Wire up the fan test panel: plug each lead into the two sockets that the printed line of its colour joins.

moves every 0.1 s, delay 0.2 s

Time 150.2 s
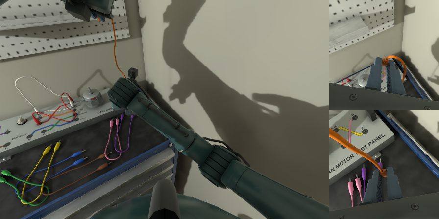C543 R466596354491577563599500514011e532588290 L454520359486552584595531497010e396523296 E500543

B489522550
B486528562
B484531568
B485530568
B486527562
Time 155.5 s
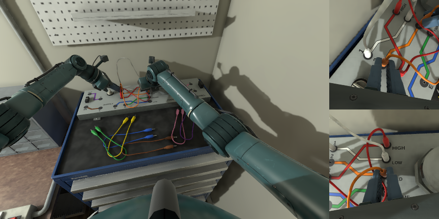C543 R476605394474578557591500542011e534572302 L443603394554576536556500417010e405561300 E500543

hold
R500502500 L499507500
R500503500 L499511500499500501500
R500504500 L499515499499500502500
R500504500 L499517499498500503500
R500505500 L499519499
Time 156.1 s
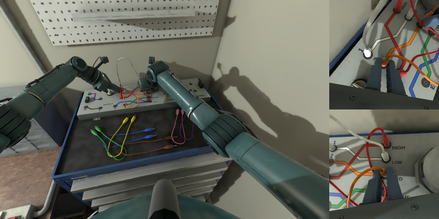C543 R476605394474578557591499542011e534572302 L443605395554576537556500417010e405562300 E500543

R500507500498499499500 L499518499497500503500
R500511500497499499500 L499513499
R500515500496500499500 L499510499498500502500
R500517499 L499507499498500501500e499498500
R500516499496500499500 L499505499e498496499
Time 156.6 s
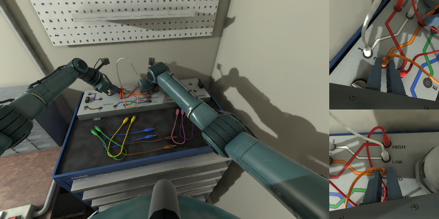C543 R476607395474578557590499543011e533571302 L443606395553576537556501417010e406563300 E500543

R501514499497500499500 L499504500499500501500
R501511499
R501505499499500500500 L499501500
R500500499 L499499500499500500500
R500498499499500500500 L499498500
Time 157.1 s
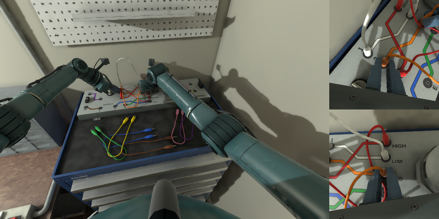C543 R476607394473578557590500543011e533572302 L443606394553577536556500417010e405562300 E500543

L499498499500500500500
hold
hold
R500498499500500500515 L499498499500500500512
hold
hold
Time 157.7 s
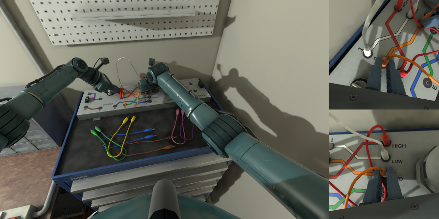C543 R476607394474578556590500543016e533572301 L443606394553577536556500417018e405561299 E500543

hold
R501500500
R502496498 L498496499
R503490494 L495490496
R505482488 L490482493
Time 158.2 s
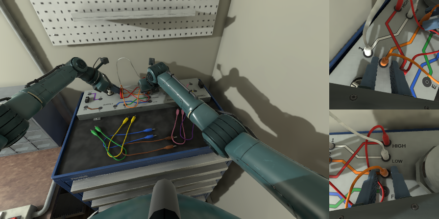C543 R476606393474578556590500543026e534572301 L442605394553577536556500417022e404561299 E500543

R507477484500500499500 L488477490501501500500
R514476485500497495500 L494476488505505503500
R520478488500493490500 L506480487510510507500
R530483493500486482500e521489509 L524487486517518513500
R537488497499481475500e522482512 L540493485523525518500
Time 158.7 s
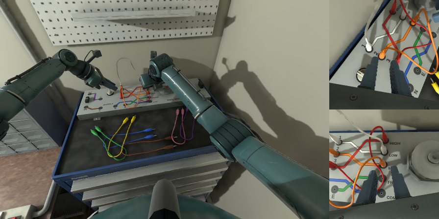C543 R482595387477580555588493547026e541575302 L440594389552576538550509414022e395559294 E500543

R542491500498478471500 L550497484527530522500
R544493501496476470500 L554499484528531524500
R545493501494475470500 L555499484528532525500
R545493501493474471500 L556499484527531526500e513495511
R545496500491473471500 L555502484526531528500e518493514
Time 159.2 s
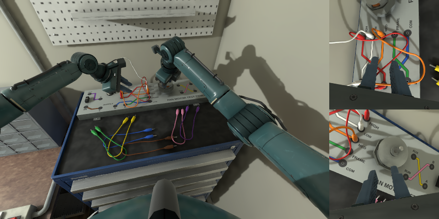C543 R504590386499589546550461577026e552565307 L465592380544575549490559420022e395559294 E500543

R546500499490473472500 L555505485526531529500e523495516
R546506499488473473500 L554510485525530530500e528497517
R545510498487473473500 L552514485524529530500
R545512498485472474500 L552515485524528531500
R545512498484472475500 L552516485523528533500
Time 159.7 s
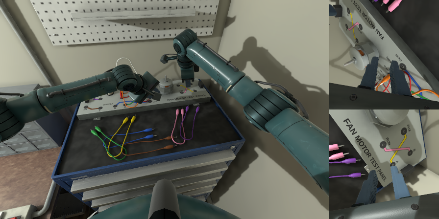C543 R528590386525591533487469594026e559557309 L493596372535571561424560475022e408557302 E500543

R544511498483474477500 L551514486521526533500
R540510498483477479500 L546513487519524531500
R530508498486483484500 L535510490515518524500
R520505498490488490500 L522507493509511516500
R509502499495494495500 L510503497504505507500
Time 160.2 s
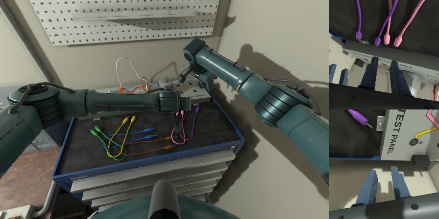C543 R550596385548585522442512580026e564555309 L519604365527563573405505531022e430554309 E500543

L503501499501502502500
hold
L500500500
R500500500
L502502503
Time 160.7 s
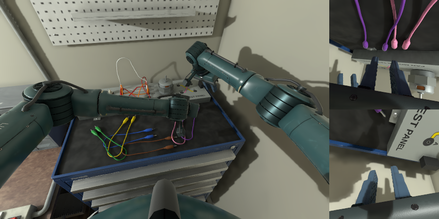C543 R552596385550584521440516578026e565555309 L521604364527563573406501534022e434553310 E500543

L503506507
L505512512
L506515516500501500500
L506516517
L506516515
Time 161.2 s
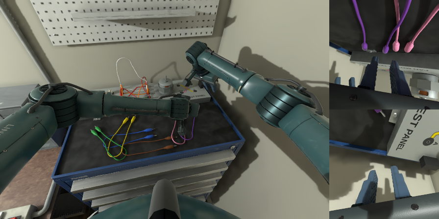C543 R552596385550584521440516578026e565555309 L522609369527563573406501534022e437556310 E500543

L504514511
L502511506
L500507503
L501504502
L500503501
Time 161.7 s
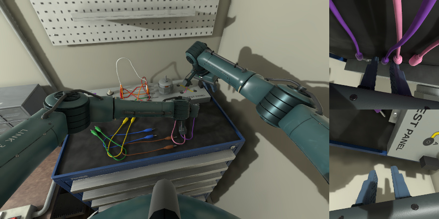C543 R552596385550584521440516578026e565555309 L524615374528563573406501535022e442559309 E500543

hold
hold
L500502500499500500478
hold
hold
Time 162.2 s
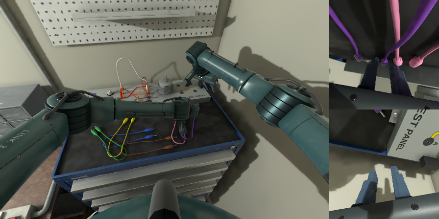C543 R552596385550584521440516578026e565555309 L524615375527563573406501535013e442559309 E500543

hold
hold
hold
L500497498
L498491497
R497501497501499499500 L490484497501500499500
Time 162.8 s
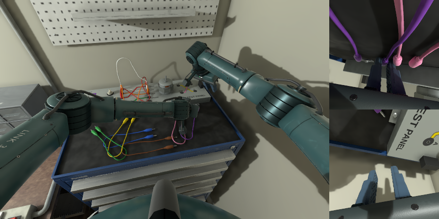C543 R552596385550584521440516578026e565555309 L524615374528563572406501535010e442559309 E500543

R492503494503499499500 L480482496502500498500
R486506489505498498500 L465486495503501496500
R482507485506498498500 L453491494504502495500
R476509480508497497500 L446494493504502495500
R471510476510497496500 L446496493504502495500
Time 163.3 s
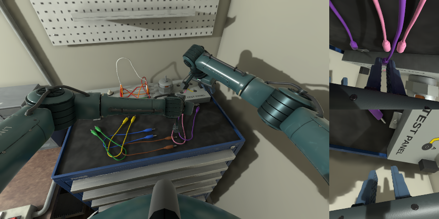C543 R547598381551582527438513578026e567559308 L513608372531560574407504536010e424556308 E500543

R467513472511497495500 L449497494504502495500
R465513472512496495500 L455498494503501495500
R471511477510497496500 L466498496502501497500
R481507484506498497500 L478499498502501498500
R491504492503499498500 L490500499
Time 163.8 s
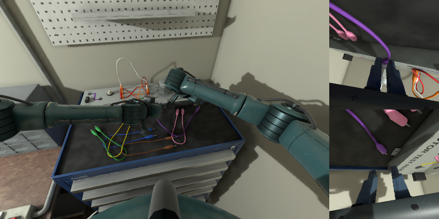C543 R531604367555570547434502575026e567568305 L486606369538551577408510539010e399557297 E500543

hold
hold
hold
hold
hold
